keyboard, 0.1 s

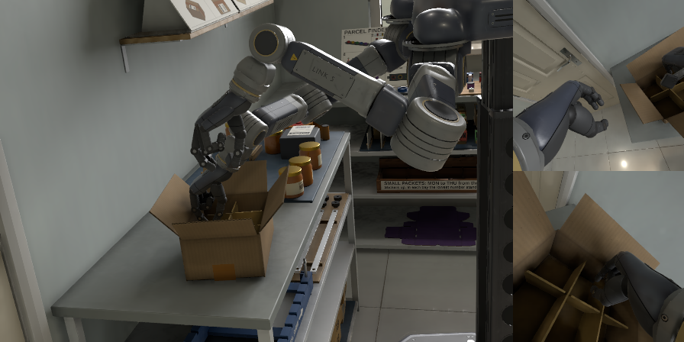R -172 577 1335, 0 100 0, -99 0 10, 2, tips 16 35 123, 16 60 124, 6 43 73, -10 40 65, -21 39 59. L -101 357 1089, 0 100 0, 100 0 -5, 28, tips 15 -25 124, 24 -68 125, 6 -68 126, -10 -40 67, -21 -39 60. Base. Camera 668, -4 33 94, 99 11 0

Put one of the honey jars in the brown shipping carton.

R> f1 w6 z3 thumb -1 -7 1 index -1 6 2 ring 0 0 1 little 0 0 1 L> x1
